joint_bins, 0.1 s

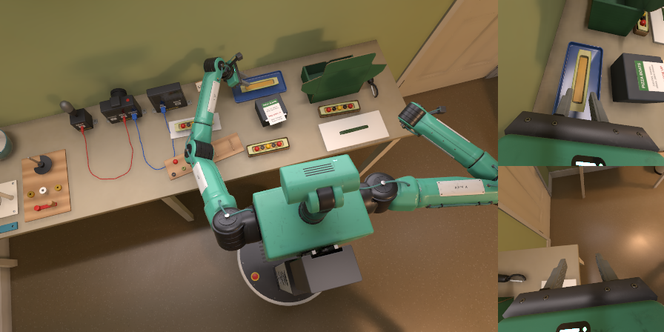R joints 76 106 -78 137 -120 101 114, 325 -586 187, 5 -57 -82, -100 -10 0, 57. L joints 61 11 -40 56 -105 85 -61, 762 41 89, 1 -63 -78, -100 -2 0, 33. Torso joints 637. Base. Camera -87 204 1461, 31 -5 -95, -23 -97 -2

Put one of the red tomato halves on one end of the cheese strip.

128 128 128 128 128 128 128 133 123 136 130 142 130 130 132 75 128 128 128 128
